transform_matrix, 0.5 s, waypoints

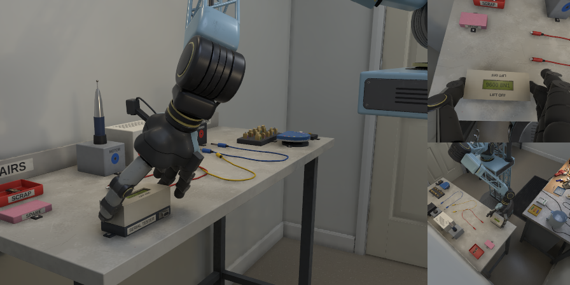R 471 525 52, 56 1 -83, 7 -100 4, 121, tips 0 -75 176, 30 95 176, 0 69 178, -30 95 176. Base. Camera -67 1050 306, 57 -80 -21, -82 -58 1
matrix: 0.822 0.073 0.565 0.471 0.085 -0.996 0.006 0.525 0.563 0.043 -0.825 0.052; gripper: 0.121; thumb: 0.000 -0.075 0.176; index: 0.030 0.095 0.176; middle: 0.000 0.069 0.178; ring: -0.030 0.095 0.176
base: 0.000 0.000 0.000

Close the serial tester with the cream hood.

matrix: 0.827 0.074 0.558 0.471 0.087 -0.996 0.003 0.524 0.556 0.046 -0.830 0.050; gripper: 0.106; thumb: 0.000 -0.031 0.175; middle: 0.000 0.003 0.166
